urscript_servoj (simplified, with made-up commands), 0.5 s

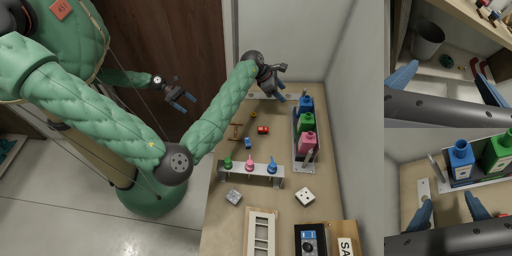R joints 47 20 -74 91 14 -77 75, 829 28 922, 61 -6 -79, -10 -99 -1, 62. L joints -39 -4 1 112 63 -30 123, 397 130 756, 79 -43 -44, -31 -89 33, 110. Torso joints 919. Base. Camera 640 -683 1693, -19 57 -80, 98 8 -17
right: servoj([0.8204, 0.3561, -1.2867, 1.5798, 0.2411, -1.3421, 1.3102])
right: rq_move(110)
left: servoj([-0.6763, -0.0723, 0.0106, 1.9634, 1.1037, -0.5308, 2.1552])
left: rq_move(0)
set_torso([0.919])
set_base([0.000, 0.000, 0.0000])

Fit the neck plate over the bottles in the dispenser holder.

right: servoj([0.7990, 0.3212, -1.2973, 1.5813, 0.2121, -1.3699, 1.3328])
set_base([0.000, 0.000, 0.0001])
